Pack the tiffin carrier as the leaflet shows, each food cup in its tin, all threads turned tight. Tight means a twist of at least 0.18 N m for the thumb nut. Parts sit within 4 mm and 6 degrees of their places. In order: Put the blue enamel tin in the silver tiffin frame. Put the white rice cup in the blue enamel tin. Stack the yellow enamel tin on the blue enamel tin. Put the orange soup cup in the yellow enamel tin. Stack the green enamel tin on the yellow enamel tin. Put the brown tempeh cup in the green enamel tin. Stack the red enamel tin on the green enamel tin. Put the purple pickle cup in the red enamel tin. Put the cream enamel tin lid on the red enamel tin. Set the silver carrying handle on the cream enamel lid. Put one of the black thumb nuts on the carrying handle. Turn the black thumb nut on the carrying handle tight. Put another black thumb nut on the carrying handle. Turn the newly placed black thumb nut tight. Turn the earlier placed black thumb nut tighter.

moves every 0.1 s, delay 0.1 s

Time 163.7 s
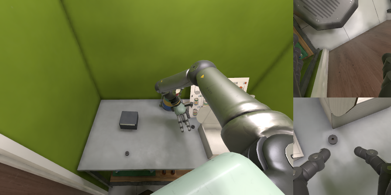C546 R571676362559574467465487407038t500472645i523600631m500527647r477600631e552570343 L445696234509597480447488416126t500576645i523426647m500426647r477426647e462622160 E476546

R500520498
R500509499
hold
hold
R500499499
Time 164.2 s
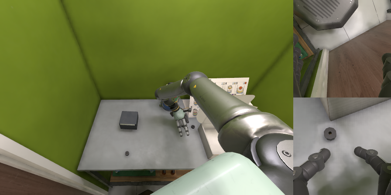C546 R571684362559574468465487407038t500472645i523600631m500527647r477600631e549575342 L445696234509597480447487416126t500576645i523426647m500426647r477426647e461622160 E476546

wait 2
R500499499
hold
R500499499
hold
R500499499
hold
R503501499
R509504499
R515508499
R519510500
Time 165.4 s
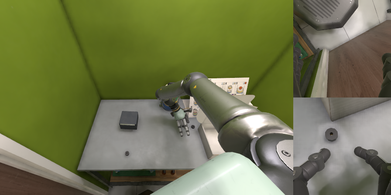C546 R574685362559574468465487407038t500472645i523600631m500527647r477600631e551577341 L445696234509597480447488416126t500576645i523426647m500426647r477426647e462622160 E476546

R518510500
R515508499500500499500
R512505499
R510504499
R507503499
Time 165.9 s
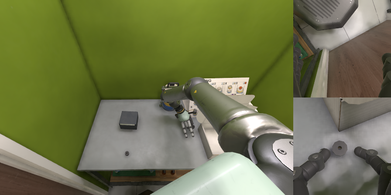C546 R583690363560573467465487407038t500472645i523600631m500527647r477600631e552581340 L445696234509597480447487416126t500576645i523426647m500426647r477426647e461622160 E476546

hold
R502501498
Rt500500501i500502498m500498500r500503498
Rt500504501m500495500
Rm500492500
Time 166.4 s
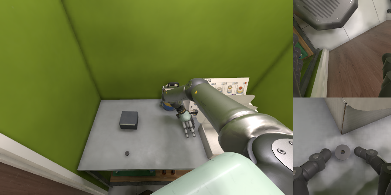C546 R584691363560573468465488407035t500474644i523600632m500526647r477601631e553581340 L445696234509597480447488416126t500576645i523426647m500426647r477426647e462622160 E476546

R501501497t500504500m500495500
Rt500505500i500503497m500495500
Rt500505500m500495500
Rt500505500m500496500
Rt500502499i500503497m500496498r500499501
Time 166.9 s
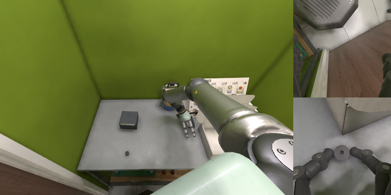C546 R584691363560573468465488407024t500478645i523599632m500519647r477603629e553581340 L445696234509597480447488416126t500576645i523426647m500426647r477426647e461622160 E476546

Rt500505498i500501499m500491496r500496504
Rt500509496i500498502m500486494r500494505
Rt500509497i500495504r500494505
Rt500509497i500494504r500494505
Ri500494504r500494505
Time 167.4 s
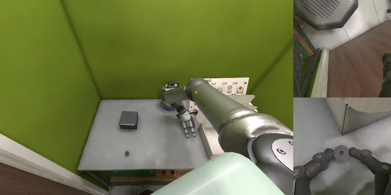C546 R584691363560573468465488407021t500479644i523595636m500518646r477597634e553581340 L445696234509597480447488416126t500576645i523426647m500426647r477426647e461622160 E476546

Ri500495504r500493505
Ri500493504
hold
R496496497i500496502r500496502
R493492497i500496502r500495503
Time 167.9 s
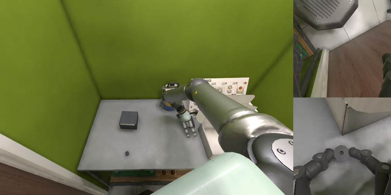C546 R584691363560573468465488407021t500479644i523585642m500518646r477589640e553581340 L445696234509597480447488416126t500576645i523426647m500426647r477426647e461622160 E476546

R488489497t500507498i500495502m500490497r500495503
R482489495t500504499m500494499r500495503
R477488493t500503499i500499501m500496499r500499500
R477489493i500503499m500495499r500501499
R481491494i500504498m500494498
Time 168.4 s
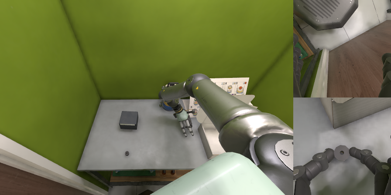C546 R575686361560573468465488407022t500479644i523581644m500519646r477583643e551576341 L445696234509597480447487416126t500576645i523426647m500426647r477426647e461622160 E476546

R486493495i500503498
R492496497
hold
hold
hold
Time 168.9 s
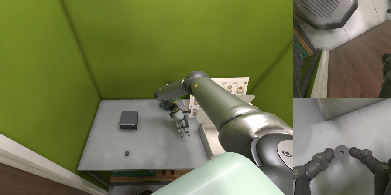C546 R570684360560573467465488407022t500479644i523585642m500519646r477585642e550574342 L445696234509597480447487416126t500576645i523426647m500426647r477426647e461622160 E476546

R496493501500498500500
R490486505500495500500i500501499r500501499
R481476510500490500500
R475468513500487500500
R471462516500485500500
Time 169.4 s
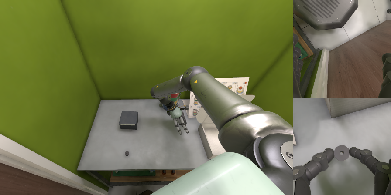C546 R563674364563573476478487403022t500479644i523586641m500519646r477585641e547567343 L445696234509597480447487416126t500576645i523426647m500426647r477426647e461622160 E476546

R469460516500485500500
R469459517500484500500
R469460517500484500500
R469460517500485500500
R469459517500485500500
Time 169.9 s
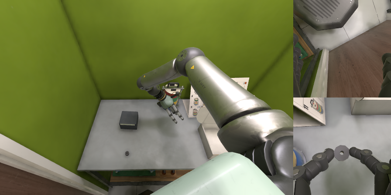C546 R546653375567574495507487401022t500479644i523586641m500518646r477586641e537549343 L445696234509597480447487416126t500576645i523426647m500426647r477426647e461622160 E476546

R470459517500484500500
R470460518501483500500
R473463523501483500500
R477468529500483500500
R486478539500483500500
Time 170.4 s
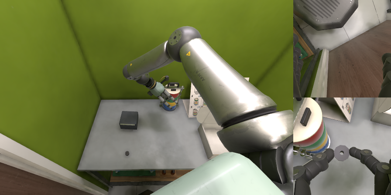C546 R531633388565574516537488408022t500479644i523586641m500518646r477586641e528534339 L445696234509597480447488416126t500576645i523426647m500426647r477426647e462622160 E476546

R495489547500483500500
R501497548500485500500m500493498
R504502544500487500500t500504499i500498501m500492497r500498501
R505506530501491500500t500505499i500496502m500490497r500496502
R503509515501495500500t500506498i500496503m500489496r500495503
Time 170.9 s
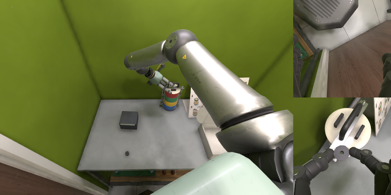C546 R530631411559574532559487420022t500479644i523584641m500518646r477584642e527539340 L445696234509597480447487416126t500576645i523426647m500426647r477426647e462622159 E476546

R501506504t500506499i500496502m500491497r500495503
Rt500503499m500495498r500498501
Ri500501500r500501499
Ri500504498r500504498
R501500499
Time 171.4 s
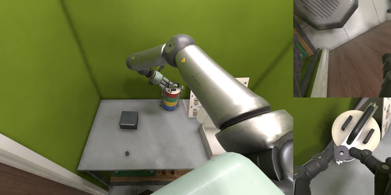C546 R530633412559574533560487421022t500478644i523583643m500518646r477582643e527541340 L445696234509597480447488416126t500576645i523426647m500426647r477426647e462622160 E476546

hold
R501500498500498500500i500502499r500502499
R501500498500495500500
R501501498501494500500
R501504498e507505503
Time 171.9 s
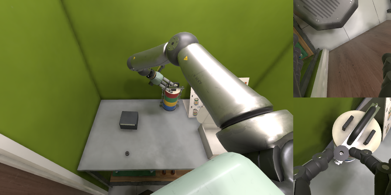C546 R530634412557574537565488425022t500478644i523586641m500518646r477585641e530539341 L445696234509597480447488416126t500576645i523426647m500426647r477426647e462622160 E476546

R501507499e504510502
R501508499e501512502
R500506499m500495499e500509501
hold
Rt500504499
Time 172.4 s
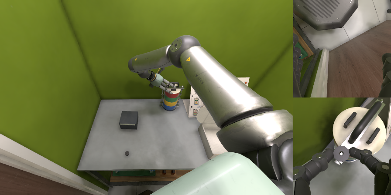C546 R530637412556574537565488425022t500478644i523586641m500518646r477585641e531542341 L445696234510597480447488416126t500576645i523426647m500426647r477426647e462622160 E476546

Rt500505499i500498501m500493498r500499501
Rt500504499i500499501m500495498r500499500
Rr500499500
Rt500503499m500497499r500501500
Rt500501500m500499500r500501500
Rt500499500m500500501
Rm500501500
Rt500499500
Rt500499500i500500499m500501500
Rt500497500m500502500
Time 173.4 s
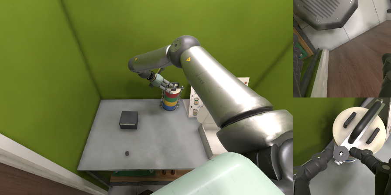C546 R530637412556574537565488425025t500477645i523585642m500519646r477585642e531542341 L445696234509597480447488416126t500576645i523426647m500426647r477426647e462622160 E476546

Rm500502500
Rt500498500i500502499m500502500r500501499
Ri500508495m500503500r500509494
R500499499499500501500i500510494r500513491
R500499499496500505500i500511493r500513491
R501498500494499509500i500509494r500510493
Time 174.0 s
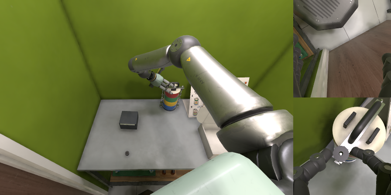C546 R530637412555575536565488425031t500474645i523592637m500523646r477594636e533542342 L445696234510597480447488416126t500576645i523426647m500426647r477426647e462622160 E476546

R503498500492499512500i500508494m500501500r500506495
R503498500490499514500
R502498500489498515500i500503497r500502498
R501498500490498515500r500504496e528502503
R501497500490499515500i500501499r500504496
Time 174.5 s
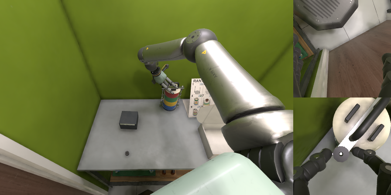C546 R531637413535591523570491429032t500474645i523601630m500524646r477600632e547538343 L445696234509597480447488416126t500576645i523426647m500426647r477426647e461622160 E476546

R502498500490499515500
R502499500490499515500r500503498
R502499500490499514500
R501498500491499513500r500503497
R501498500492499511500
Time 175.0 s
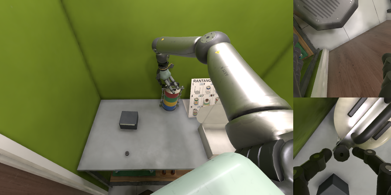C546 R531637413508600505572497431032t500474645i523603629m500524646r477602630e553542344 L445696234509597480447488416126t500576645i523426647m500426647r477426647e461622160 E476546

R501499499495499507500
hold
hold
hold
R499498498
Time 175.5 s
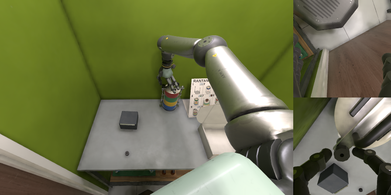C546 R531637413500600499573499432032t500474645i523603629m500524646r477603629e553543344 L445696234509597480447488416126t500576645i523426647m500426647r477426647e461622160 E476546

hold
R499498498
hold
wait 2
R499499498501500500500t500501500m500499500r500499501
R499498498t500504499i500497502m500494498r500497503
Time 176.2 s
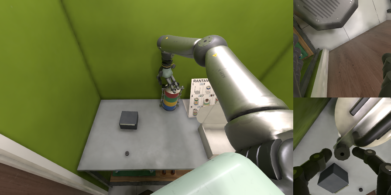C546 R531636413500600499573499432032t500474645i523603629m500524646r477603629e553543344 L445696234509597480447487416126t500576645i523426647m500426647r477426647e461622160 E476546

R500498498501499500500t500502500i500499500m500498500r500500501
Rt500504501i500501499m500496501
R500499498500504500500
R499499498500513499500t500504500m500497500
R499500498500528500500t500503499i500499501m500495499
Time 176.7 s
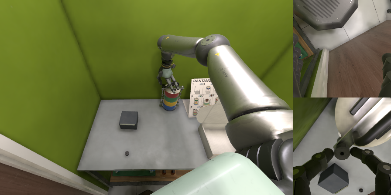C546 R531636413500600500570500429024t500478645i523603629m500520647r477601630e554543344 L445696234509597480447487416126t500576645i523426647m500426647r477426647e461622160 E476546

R499499498500541500500t500506498i500495504m500490497r500498501
R501499498500548500500t500508497i500494505m500486495r500495505
R500499498500549500500i500494505m500488495r500492506
R500499498500549500500t500508498i500494505m500488496r500493505e496504500
R500498498500549500500i500494505m500489496r500493505
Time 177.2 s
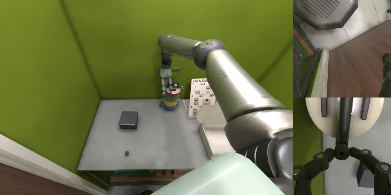C546 R531637413500600500498500400020t500480644i523597634m500518646r477594636e553547344 L445696234509597480447487416126t500576645i523426647m500426647r477426647e461622160 E476546

R500498498500549500500i500493505r500493504e497502501
R500499498500547500500t500506498i500496503m500492497r500496503
R500498498500538500500t500502499i500501499m500497499r500501499e496501500
R500499497500527500500t500499500i500504497m500501500r500505497
R500499497500509500500e499497500
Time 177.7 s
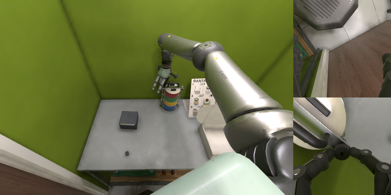C546 R531637413500600500426500433021t500479645i523592638m500518646r477589640e553548344 L445696234509597480447487416126t500576645i523426647m500426647r477426647e461622159 E476546

R500499497500492500500t500499500m500501500
R499498498500473500500t500499500
R499498498500458500500t500497500m500502500
R499498498501451500500
R500499498501451500500
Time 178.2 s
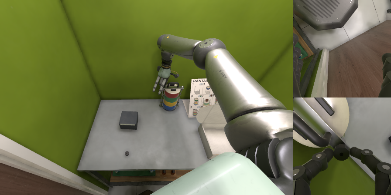C546 R531637413500600499458500409026t500476645i523595636m500520646r477593637e554544344 L445696234509597480447487416126t500576645i523426647m500426647r477426647e461622160 E476546

R501499498500451500500i500502498m500502500r500502498
R500499498500451500500i500505496r500506495e495499499
R499499499500451500500i500506495r500507494e497504501
R499499499500453500500t500502500i500506495m500498500r500508493e496507501
R500498498500462500500t500505500m500495500
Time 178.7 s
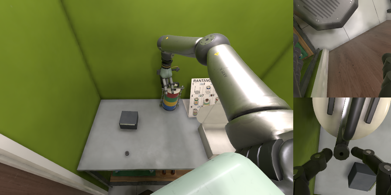C546 R531636413500600500547500412029t500475645i523599632m500522647r477598633e554543344 L445696234509597480447487416126t500576645i523426647m500426647r477426647e461622160 E476546

R500499497500473500500t500503500m500498500
R500498498501491500500t500504499i500500501m500495499r500501500
R500499499501508500500t500506498i500497503m500490497r500497503
R500499499500527500500t500505498i500494505m500492497r500494505
R500499499500542500500i500494505m500493498r500494505
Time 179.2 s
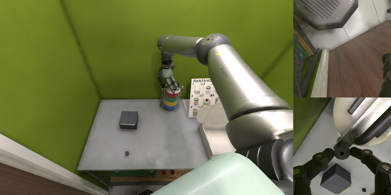C546 R531636413500600500564500423022t500479645i523601631m500519646r477601631e554543344 L445696234509597480447488416126t500576645i523426647m500426647r477426647e461622160 E476546

R500499499500549500500t500505499i500494505r500494505
R500499498500550500500i500494505m500491497r500494505
R500499498500549500500t500506498i500493505m500490496r500493505
R500499498500549500500t500507498m500488496r500493505e496505501
R500498498500549500500t500509497m500488496r500494504e497499500
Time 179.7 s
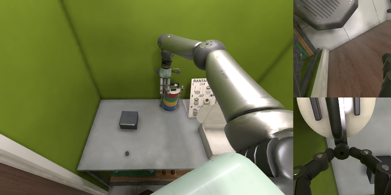C546 R530637413500600500479500402021t500479645i523591639m500518646r477591638e553547344 L445696234509597480447488416126t500576645i523426647m500426647r477426647e461622160 E476546

R501498497500548500500t500507498i500498501m500491497
R500499497500539500500t500502499i500501500m500497499r500501499
R500499497500526500500t500499500i500502499m500501500r500503498e497502500
R500498497500509500500
R500498497500492500500t500499500m500501500e499494500
